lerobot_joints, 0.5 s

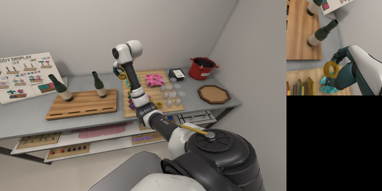R joints 49 7 98 17 -107 -25, 593 -250 229, 8 -15 -99, 87 49 -1, 45, tips 15 17 124, 24 77 125, 7 77 126, -10 42 56, -22 42 51. Torso joints 323. Base. Head -35 45. Camera 85 -50 622, 54 -40 -74, -57 -82 3
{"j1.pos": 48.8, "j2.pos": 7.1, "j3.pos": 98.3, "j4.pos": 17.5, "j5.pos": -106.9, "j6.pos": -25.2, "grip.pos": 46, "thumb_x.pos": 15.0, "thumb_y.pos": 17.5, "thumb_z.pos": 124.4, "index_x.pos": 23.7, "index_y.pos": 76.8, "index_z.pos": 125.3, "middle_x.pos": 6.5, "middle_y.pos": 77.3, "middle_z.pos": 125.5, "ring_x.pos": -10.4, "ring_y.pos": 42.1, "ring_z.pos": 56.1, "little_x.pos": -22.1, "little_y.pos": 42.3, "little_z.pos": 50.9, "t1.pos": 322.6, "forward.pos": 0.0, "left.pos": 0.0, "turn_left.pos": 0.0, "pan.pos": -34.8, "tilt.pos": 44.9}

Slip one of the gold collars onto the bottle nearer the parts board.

{"j1.pos": 64.9, "j2.pos": -4.2, "j3.pos": 76.1, "j4.pos": 14.2, "j5.pos": -102.6, "j6.pos": -35.2, "grip.pos": 31, "thumb_x.pos": 15.9, "thumb_y.pos": 35.0, "thumb_z.pos": 121.4, "index_x.pos": 22.5, "index_y.pos": 68.6, "index_z.pos": 124.4, "middle_x.pos": 6.3, "middle_y.pos": 67.8, "middle_z.pos": 123.3, "ring_x.pos": -10.6, "ring_y.pos": 42.3, "ring_z.pos": 56.0, "little_x.pos": -21.7, "little_y.pos": 42.3, "little_z.pos": 50.7, "t1.pos": 322.6, "forward.pos": 0.1, "left.pos": -0.1, "turn_left.pos": 0.0, "pan.pos": -34.8, "tilt.pos": 44.9}
